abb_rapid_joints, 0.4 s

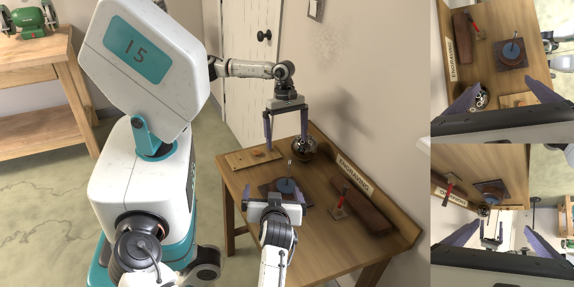R joints 66 50 -67 130 90 -40 -10, 365 45 191, 11 89 -44, -99 12 0, 128. L joints 106 69 -96 100 -71 86 -42, 459 314 154, 8 -28 -95, -96 -29 0, 128. Torso joints 215. Base. Camera 238 -567 872, -4 78 -63, 100 1 -5
T_ROB_R: MoveAbsJ [66.2,49.6,-66.9,130.3,90.2,-39.5,-10.2], vmax, fine, tool0;
T_ROB_R: g_MoveTo 128.0;
T_ROB_L: MoveAbsJ [106.4,69.3,-95.6,100.1,-70.9,85.8,-41.7], vmax, fine, tool0;
T_ROB_L: g_MoveTo 127.7;
Set_torso [214.6];
Set_base [0.0,0.0,0.0];

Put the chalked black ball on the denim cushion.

T_ROB_L: MoveAbsJ [103.8,57.6,-98.1,69.7,-67.9,90.4,-70.4], vmax, fine, tool0;
